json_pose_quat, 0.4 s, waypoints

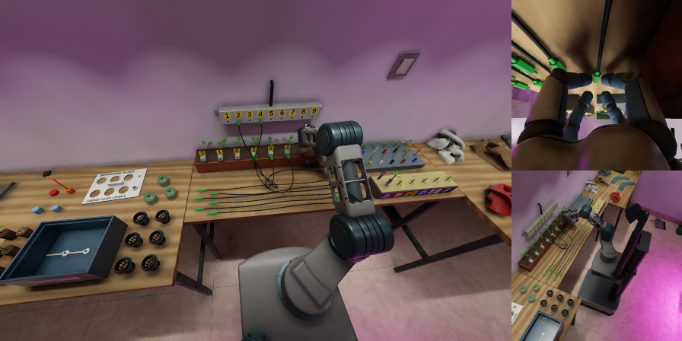R 546 -351 35, -10 -61 -79, 60 -67 44, 28, tips 0 -24 157, 24 0 158, 0 23 157, -24 0 157. Base. Head -8 50. Camera 14 152 726, 64 -9 -76, -14 -99 0
{"arm": {"position": [0.546, -0.351, 0.035], "rotation": [0.290, 0.901, 0.286, -0.146], "gripper": 0.028, "thumb": [0.000, -0.024, 0.157], "index": [0.024, 0.000, 0.158], "middle": [0.000, 0.023, 0.157], "ring": [-0.024, 0.000, 0.157]}, "base": [0.000, 0.000, 0.000], "head": [-0.140, 0.872]}

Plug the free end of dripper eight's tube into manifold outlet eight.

{"arm": {"position": [0.547, -0.351, 0.028], "rotation": [0.292, 0.900, 0.286, -0.155], "thumb": [0.000, -0.025, 0.158]}, "head": [-0.141, 0.871]}
